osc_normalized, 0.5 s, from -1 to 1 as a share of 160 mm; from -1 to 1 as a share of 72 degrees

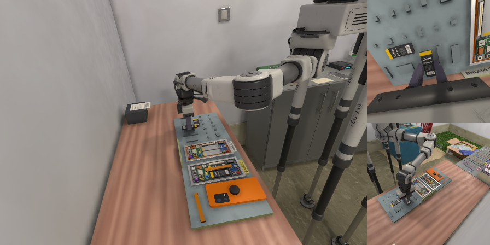R 684 -122 50, 0 0 -100, 3 100 0, 27. Base. Camera 750 642 544, -5 -85 -53, -99 12 -11

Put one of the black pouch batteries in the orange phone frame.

[-0.082, 0.229, 0.003, 0.002, 0.001, 0.503, 0.57, 0.000, 0.000, 0.000]
